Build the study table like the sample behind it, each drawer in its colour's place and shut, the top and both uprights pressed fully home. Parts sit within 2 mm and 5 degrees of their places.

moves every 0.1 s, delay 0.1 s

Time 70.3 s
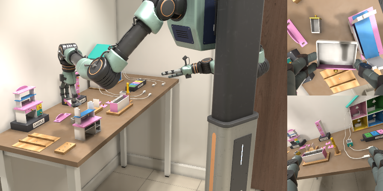C518 R534627731406526523531528591126t500425646i512574647m488574647e634599653 L414629630493599509560512421069t500545646i512459647m488458646e463580560

L508467496504481499500
L510466496504481499500
L514467495504480499500
L520469494504480498500
L530472492503480497500
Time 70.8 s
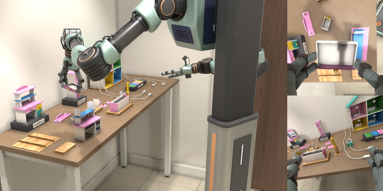C518 R534627731406526523531528591126t500425646i512574647m488574647e634599653 L419612629489599513584516448069t500545646i512459647m488458646e457568549

L539476491501481496500
L549480490499482495500
L554485490499484495500
L555490489498484494500
L554495488497484494500
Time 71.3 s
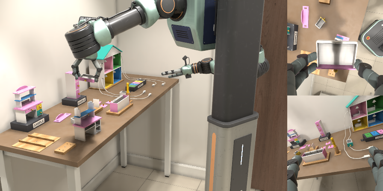C518 R534627731406526523531528591126t500425646i512574647m488574647e634599653 L440601624491599511597511478069t500545646i512459647m488458646e450544538

L547502488497482495500
L537509489498481495500
L525516489499481496500
L514522489499481497500
L504528489499480498500
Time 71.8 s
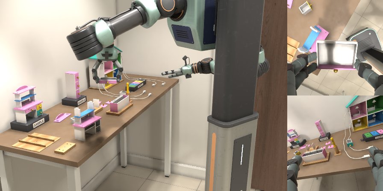C518 R534627731406526523531528591126t500425646i512574647m488574647e634599653 L461604618497600505600502509069t500545646i512459647m488458646e453549536

L498531490499480498500
L494532491499481499500
L492533491500481500500
L492534491500480500500
L492533491500480500500
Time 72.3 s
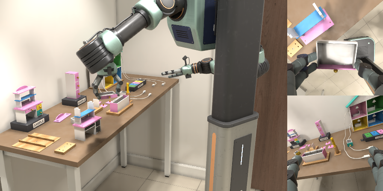C518 R534627731406526523531528591126t500425646i512574647m488574647e634599653 L460620613499600503590500543069t500545646i512459647m488458646e462559532

L493533491500480499500
L492533491499481500500
L492534491499481500500
L492533491500481500500
L493532492500481500500
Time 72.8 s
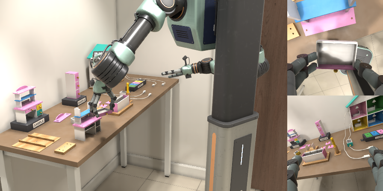C518 R534627731406526523531528591126t500425646i512574647m488574647e634599653 L455638609499600501569500572069t500545646i512459647m488458646e474571531

L492531493500483500500
L491527497500489500500
L491521501500495501500
L495512503
L499503501
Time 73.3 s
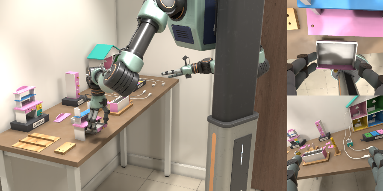C518 R534627731406526523531528591126t500425646i512574647m488574647e634599653 L450654606499600501550499587069t500545646i512459647m488458646e482580534

L501499499500500500500
hold
hold
L498499502
L495498504499500499500
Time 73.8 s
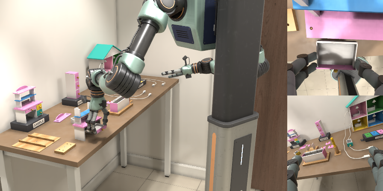C518 R534627731406526523531528591126t500425646i512574647m488574647e634599653 L450655607499600501550500587069t500545646i512459647m488458646e483581535

L494498503
L495499502
L496500501
L496500502
L496499502
